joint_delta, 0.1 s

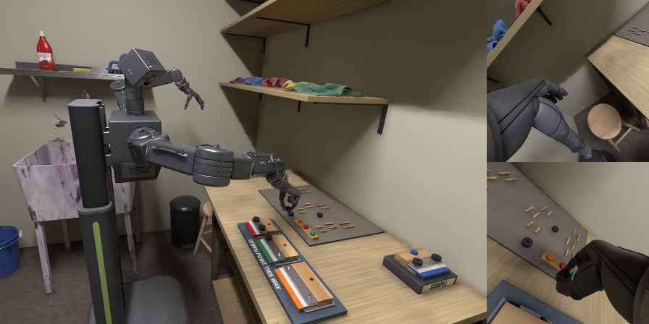R joints 104 68 -115 107 58 -54 61, 551 -341 103, 0 0 -100, 99 -17 0, 10, tips 13 24 104, 13 56 105, 5 38 53, -8 35 48, -18 35 43. L joints 39 119 -16 109 115 -69 10, 378 449 372, 0 0 -100, -100 0 0, 81, tips 13 10 103, 18 -89 104, 3 -90 105, -11 -90 102, -24 -88 86. Torso joints 667. Base. Camera 27 -1065 559, 39 87 -31, 92 -40 6

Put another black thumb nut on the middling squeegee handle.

R510622503557472463505490t501512496i502488497m500500499r500501499l501499500 L500500500500499500500500
